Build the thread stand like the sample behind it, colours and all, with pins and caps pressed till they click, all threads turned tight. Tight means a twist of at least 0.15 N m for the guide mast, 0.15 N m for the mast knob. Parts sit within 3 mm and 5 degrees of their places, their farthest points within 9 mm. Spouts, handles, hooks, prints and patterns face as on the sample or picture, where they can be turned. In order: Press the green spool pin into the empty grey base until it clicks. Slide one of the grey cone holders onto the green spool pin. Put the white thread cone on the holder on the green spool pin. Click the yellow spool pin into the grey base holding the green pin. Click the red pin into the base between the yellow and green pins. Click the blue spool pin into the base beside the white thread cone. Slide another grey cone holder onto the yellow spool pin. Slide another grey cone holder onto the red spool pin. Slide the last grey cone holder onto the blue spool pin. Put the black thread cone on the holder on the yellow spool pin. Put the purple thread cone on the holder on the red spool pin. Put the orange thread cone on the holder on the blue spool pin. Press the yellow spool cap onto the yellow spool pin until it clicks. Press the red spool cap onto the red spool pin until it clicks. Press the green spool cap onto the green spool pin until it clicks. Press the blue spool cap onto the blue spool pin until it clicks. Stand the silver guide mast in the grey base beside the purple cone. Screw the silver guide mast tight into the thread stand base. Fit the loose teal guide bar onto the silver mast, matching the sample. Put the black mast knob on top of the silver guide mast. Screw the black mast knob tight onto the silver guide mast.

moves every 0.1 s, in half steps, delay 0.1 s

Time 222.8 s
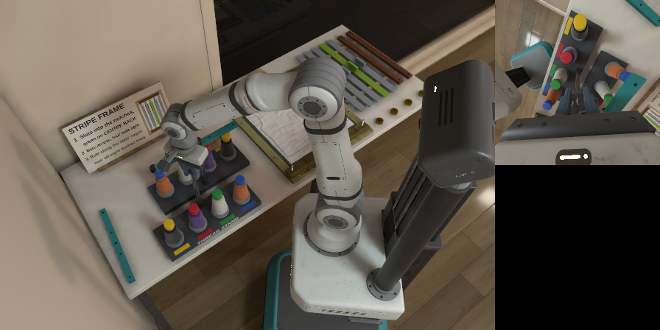C555 R454748417500600500420500560021e532643394

R501500498500610500500
R503500497502610499500
R503500497500610500500
R503500497500610500500
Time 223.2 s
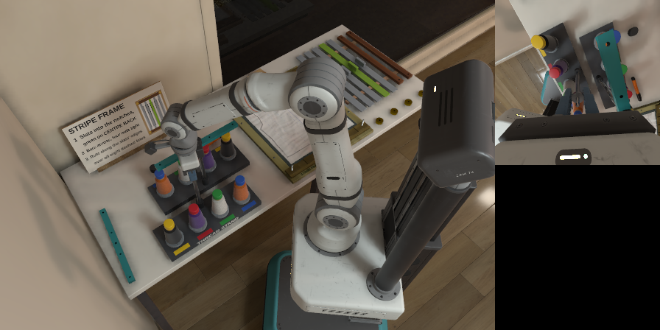C555 R454748417499600501490499599021e532643394

R503500495499610498500
R503500495499610498500
R503500495500610500500
R503500495500610500500
